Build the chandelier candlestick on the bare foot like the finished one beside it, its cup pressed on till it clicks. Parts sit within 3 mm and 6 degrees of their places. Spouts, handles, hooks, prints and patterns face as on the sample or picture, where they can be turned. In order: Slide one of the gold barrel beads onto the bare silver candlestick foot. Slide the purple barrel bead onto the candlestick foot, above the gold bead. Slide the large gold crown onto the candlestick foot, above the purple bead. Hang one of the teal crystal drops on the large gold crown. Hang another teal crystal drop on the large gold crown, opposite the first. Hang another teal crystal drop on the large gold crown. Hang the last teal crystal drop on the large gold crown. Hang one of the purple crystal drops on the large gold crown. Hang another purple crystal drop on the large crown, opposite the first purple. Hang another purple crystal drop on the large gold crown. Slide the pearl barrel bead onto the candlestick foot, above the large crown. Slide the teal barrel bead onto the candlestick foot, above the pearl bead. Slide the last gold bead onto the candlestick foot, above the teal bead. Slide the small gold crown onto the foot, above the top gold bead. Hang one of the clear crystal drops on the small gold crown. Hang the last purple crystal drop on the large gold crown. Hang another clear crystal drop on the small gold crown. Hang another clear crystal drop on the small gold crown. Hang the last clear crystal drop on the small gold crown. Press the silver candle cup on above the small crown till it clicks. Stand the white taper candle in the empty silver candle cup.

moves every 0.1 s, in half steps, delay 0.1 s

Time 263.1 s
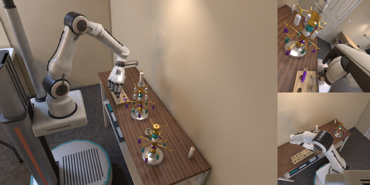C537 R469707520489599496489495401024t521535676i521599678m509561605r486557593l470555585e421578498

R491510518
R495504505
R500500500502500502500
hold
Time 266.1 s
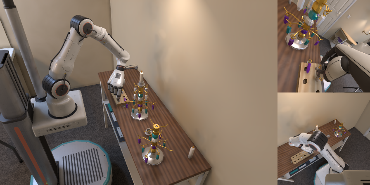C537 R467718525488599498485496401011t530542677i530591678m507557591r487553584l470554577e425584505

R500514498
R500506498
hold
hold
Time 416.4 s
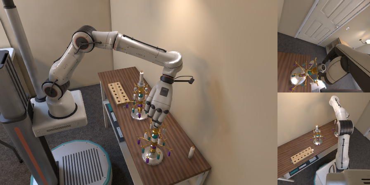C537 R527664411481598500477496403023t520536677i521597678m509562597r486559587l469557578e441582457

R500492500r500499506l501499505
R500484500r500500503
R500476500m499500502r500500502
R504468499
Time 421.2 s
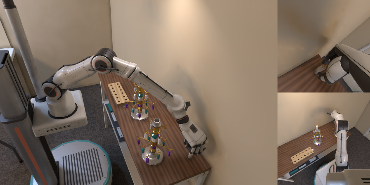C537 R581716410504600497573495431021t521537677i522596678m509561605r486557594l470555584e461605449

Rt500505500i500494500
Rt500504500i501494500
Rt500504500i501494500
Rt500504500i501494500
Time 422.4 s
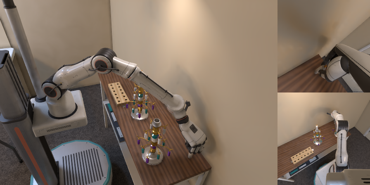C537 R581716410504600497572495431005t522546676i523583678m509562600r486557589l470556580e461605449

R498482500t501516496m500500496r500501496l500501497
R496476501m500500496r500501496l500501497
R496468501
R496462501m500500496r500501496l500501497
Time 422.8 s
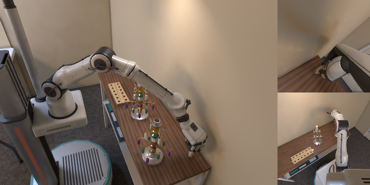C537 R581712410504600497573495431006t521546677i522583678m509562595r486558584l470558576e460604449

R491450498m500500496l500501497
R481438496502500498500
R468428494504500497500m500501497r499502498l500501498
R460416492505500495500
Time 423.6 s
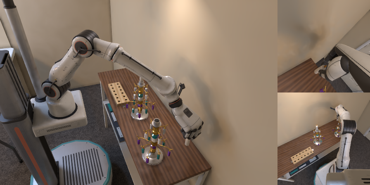C537 R568682407511599502572493431006t521546677i522583678m509564590r486561580l469560572e442585450

R423396485511502492500
R421398486511500492500
R420402486509500494500
R418406488509500494500
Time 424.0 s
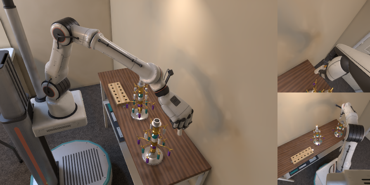C537 R552660404518598508571492430007t521546677i522583678m509564589r486561579l469560572e422572452

R419416492511500494500
R417424495511498494500
R420440498509498494500
R425456501509498496500
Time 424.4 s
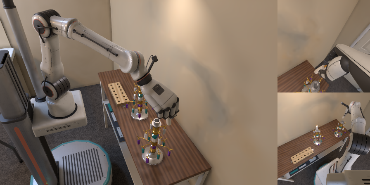C537 R534642403525596514571492430007t521546677i522583678m509564589r486561579l469560572e403566457

R430474506508498498500
R437490509508498498500
R448506513506498499500
R460514512504498501500
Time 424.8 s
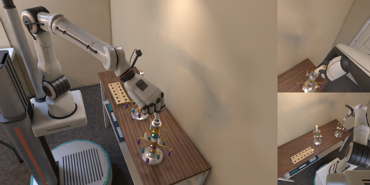C537 R520638404528594519571493430007t521546677i522583678m509564589r486561579l469560572e389565463

R475512507504500501500
R487506505
R495502503
R498502502500498502500
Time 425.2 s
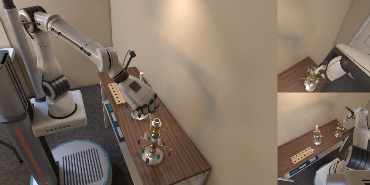C537 R515640406528594521571495430007t521546677i522583678m509564589r486561579l469560572e385565466

R500500500
hold
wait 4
R500500502
hold
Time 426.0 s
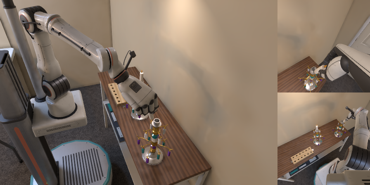C537 R515640406527594522572495430007t521546677i522583678m509564589r486561579l469560572e385565466

R500500500
hold
hold
R504498501
R513500501
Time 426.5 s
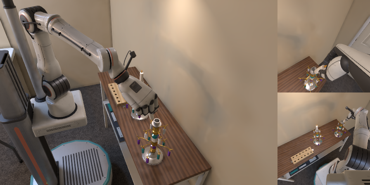C537 R516640406527594522572495430007t521546677i522583678m509564589r486561579l469560572e385565465

R519502504502500500500
R524502505
R524500505502500500500
R521500504
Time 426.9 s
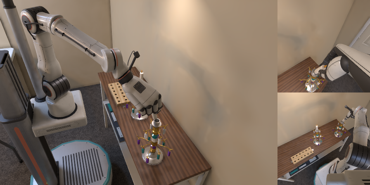C537 R520641407527594523572496430007t521546677i522583678m509564589r486561579l469560572e388565464

R515506501
R506510501500500500500
R502512502
R498510502
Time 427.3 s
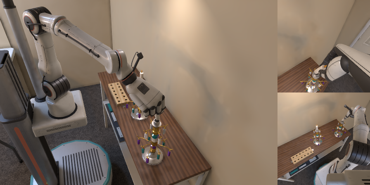C537 R523642407527594523572497431007t521546677i522583678m509564589r486561579l469560572e391565462

R498506500
R498504498
R495502497500500502500
R496502499498500502500
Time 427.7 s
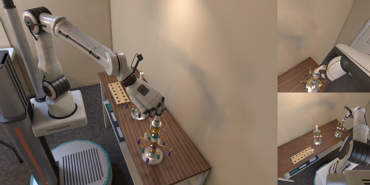C537 R523644407526594523572497430007t521546677i522583678m509564589r486561579l469560572e391565462

R498498500493498506500
R501498504490498510500
R508498509486500513500
R513500514481500516500t501517495i502486496
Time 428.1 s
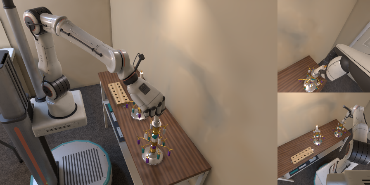C537 R522644407521596518572497431007t521546677i522583678m509564589r486561579l469560572e392565462

R514500520480500521500
R516500519480500521500
R516504517483500518500
R511506514486500513500
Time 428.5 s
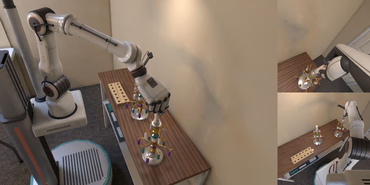C537 R525645410508600504572497431006t521547677i522584678m509564589r486561579l469560572e396565460

R506502509491500506500
hold
hold
hold
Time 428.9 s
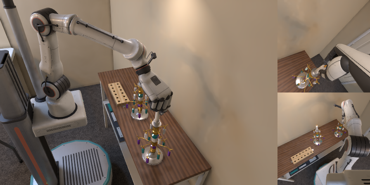C537 R526646411503600499572497431006t521547676i522584679m509564589r486561579l469560572e399566460

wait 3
R496500501
hold
hold
R498498500500500502500
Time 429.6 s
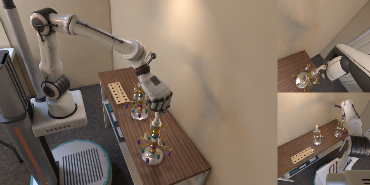C537 R526646411504600499573497431006t521547676i522584679m509564589r486561579l469560572e399566460

hold
hold
R498500502
R498506502
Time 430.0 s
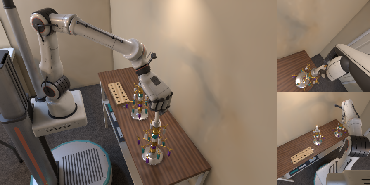C537 R526646411503600499573497431006t521547677i522584679m509564589r486561579l469560572e399566460

R498510502
R500514500
R500512500
R498510500
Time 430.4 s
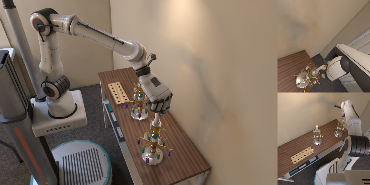C537 R526648411503600499573497431006t521547676i522584679m509564589r486561579l469560572e400566460

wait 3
Rt501508498i501492498
Rt500501500i500499500
Rt500499500i500501500
Rt500498500i500502500
Rt500498500
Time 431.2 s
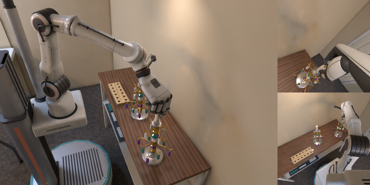C537 R526649411503600499573497431009t520545677i522586679m509564589r486561579l469560572e400566460

Rt500497500i499503500
Rt501493500i499510499m500497504r500498505l501498504
Rt501488500i499514499m500499505l500498504
Rt501484500i500516500m500498511r500497510l501497508
Rt500482500i500516500m500501507r500499506l500499505
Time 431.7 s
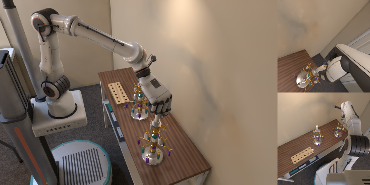C537 R526649411503600499573497431020t521538677i521595678m509562593r486559583l469558575e400566460

Rt500488500i500512500m500500504r500500505l500500505
Rm500500506r500500503l500500502
Rr500500503l501500502
Rl501500502
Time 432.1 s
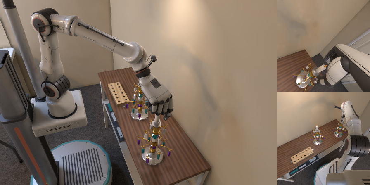C537 R526649411503600499573497431045t521521677i521612678m509562600r486558590l469557581e400566460

Rr500499502l501500502
Rl500499502
hold
R498496500r500500501l500499501
R498488500
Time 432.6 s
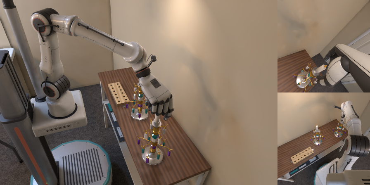C537 R526649411503600499573497431045t521521677i521612678m509562605r486557593l469556584e400566460

R498480502
R498472502l501500500
R498466500
R497458495
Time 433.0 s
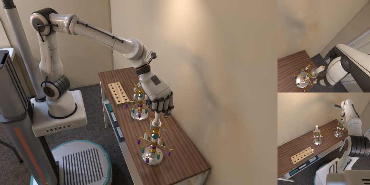C537 R526645411503600499573497431045t521521677i521612678m509562605r486557594l470555585e399566460

R495456487
R493454477
R491454467
R487456456
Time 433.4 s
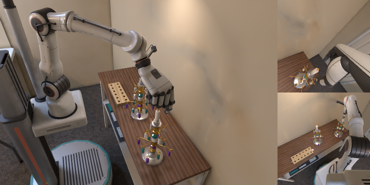C537 R525635407503600499573497431045t521521677i521612678m509562605r486557594l470556585e398565460

R485460448
R486462442500500502500
R486464440
R486468442
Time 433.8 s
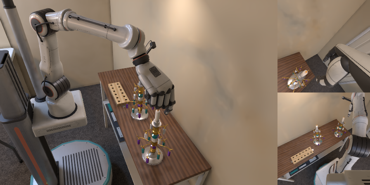C537 R522626396502600500573498431045t521521677i521612678m509562605r486557594l470556585e399566459

R485470446500500500500
R488476453
R490482461500500502500
R492486473
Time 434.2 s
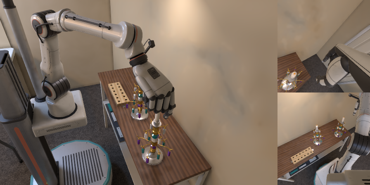C537 R520621385502600500573499431045t521521677i521612678m509562605r486557594l470556585e402566456

R495492487
R497496495
hold
hold
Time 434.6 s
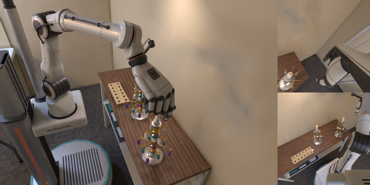C537 R519619381501600500573500431045t521521677i521612678m509562605r486557594l470556585e404567454

hold
hold
hold
hold
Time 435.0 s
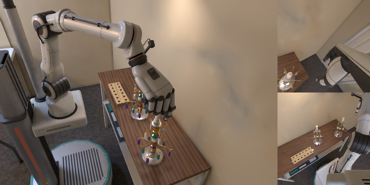C537 R519619381501600500573499431045t521521677i521612678m509562605r486557594l470556585e403567454

hold
hold
hold
hold
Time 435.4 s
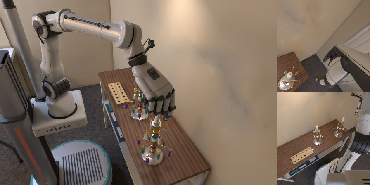C537 R519619381501600500573499431045t521521677i521612678m509562605r486557594l470556585e403567454

done
